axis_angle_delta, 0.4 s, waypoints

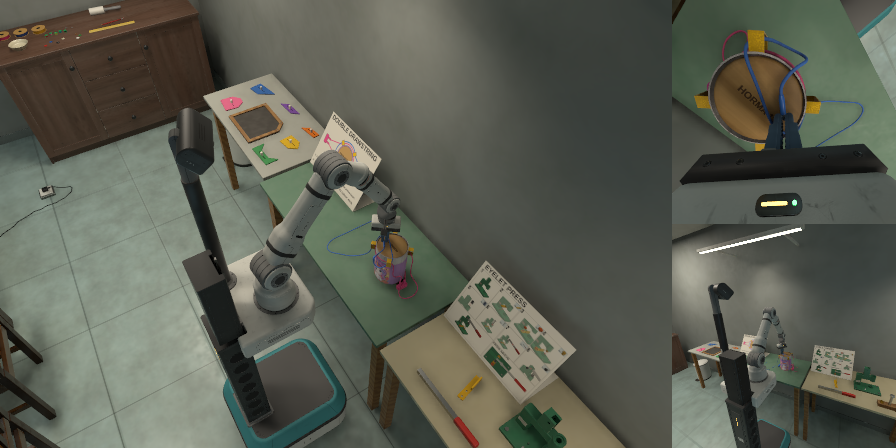R 559 33 200, 0 1 -100, -80 60 0, 3. Base. Camera -224 -936 1718, 33 57 -76, 86 -52 -2

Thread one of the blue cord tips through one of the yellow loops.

position: 2.6 -0.4 0.0; rotation: 0.00 0.01 -1.00 15.1; gripper: 1.4
base: 0.0 0.0 0.0
